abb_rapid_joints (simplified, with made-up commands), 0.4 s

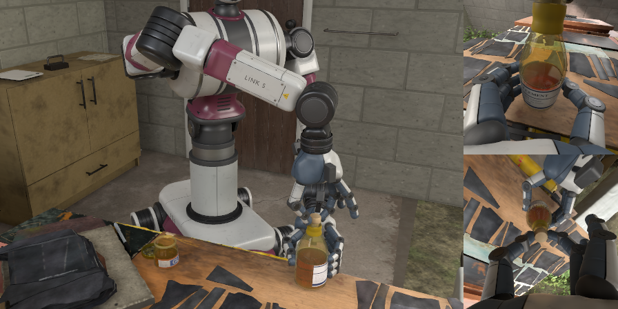R joints 124 11 54 69 -57 -66 -40, 671 -69 162, 1 6 -100, 9 99 6, 16, tips 0 -17 144, 23 78 145, 0 17 146, -23 78 145. L joints 32 9 141 91 -163 -21 91, 667 -64 48, 76 -61 -22, -63 -78 0, 60, tips 0 40 145, 23 -37 147, 0 -37 146, -23 -38 147. Torso joints 138. Camera 1315 -582 625, -83 42 -38, 45 89 0
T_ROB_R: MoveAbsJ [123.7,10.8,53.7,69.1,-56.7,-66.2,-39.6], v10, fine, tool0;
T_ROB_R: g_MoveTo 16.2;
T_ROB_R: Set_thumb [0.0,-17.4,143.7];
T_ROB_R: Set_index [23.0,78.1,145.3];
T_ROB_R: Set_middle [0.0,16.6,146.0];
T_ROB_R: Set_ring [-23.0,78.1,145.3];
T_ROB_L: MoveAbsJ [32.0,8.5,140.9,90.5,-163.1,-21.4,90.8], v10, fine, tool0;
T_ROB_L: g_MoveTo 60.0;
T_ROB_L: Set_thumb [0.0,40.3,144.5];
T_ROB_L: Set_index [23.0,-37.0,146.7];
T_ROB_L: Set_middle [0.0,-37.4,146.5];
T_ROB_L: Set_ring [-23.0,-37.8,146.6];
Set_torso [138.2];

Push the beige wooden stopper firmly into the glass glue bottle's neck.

T_ROB_R: MoveAbsJ [122.5,10.2,53.1,68.3,-57.1,-65.4,-39.9], v40, fine, tool0;
T_ROB_R: g_MoveTo 1.6;
T_ROB_R: Set_thumb [0.0,11.4,128.1];
T_ROB_R: Set_index [23.0,78.0,145.4];
T_ROB_R: Set_middle [0.0,-27.9,117.2];
T_ROB_R: Set_ring [-23.0,78.0,145.4];
T_ROB_L: MoveAbsJ [32.3,8.6,140.9,90.7,-163.0,-21.7,90.8], v30, fine, tool0;
T_ROB_L: g_MoveTo 45.1;
T_ROB_L: Set_thumb [0.0,5.9,134.7];
T_ROB_L: Set_index [23.0,-18.2,143.5];
T_ROB_L: Set_middle [0.0,-18.6,143.4];
T_ROB_L: Set_ring [-23.0,-18.0,143.4];
Set_torso [135.8];
